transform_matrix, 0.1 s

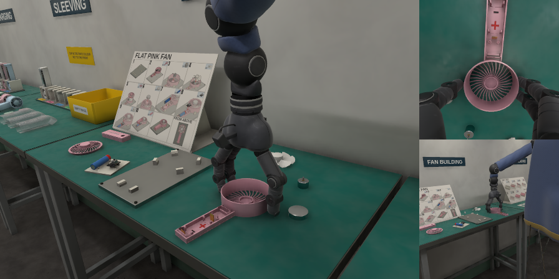R 742 -1 24, -1 0 -100, -8 100 0, 108, tips 0 -66 177, 15 64 178, -15 64 178. Base. Camera 359 -445 376, 52 78 -36, 81 -58 -7
matrix: -0.997 -0.077 -0.010 0.742 -0.077 0.997 0.000 -0.001 0.010 0.001 -1.000 0.024; gripper: 0.108; thumb: 0.000 -0.066 0.177; index: 0.015 0.064 0.178; middle: -0.015 0.064 0.178
base: 0.000 0.000 0.000

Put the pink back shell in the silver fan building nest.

matrix: -0.997 -0.077 -0.009 0.742 -0.077 0.997 0.002 -0.001 0.008 0.002 -1.000 0.021; gripper: 0.109; thumb: 0.000 -0.066 0.176; index: 0.015 0.065 0.178; middle: -0.015 0.065 0.178
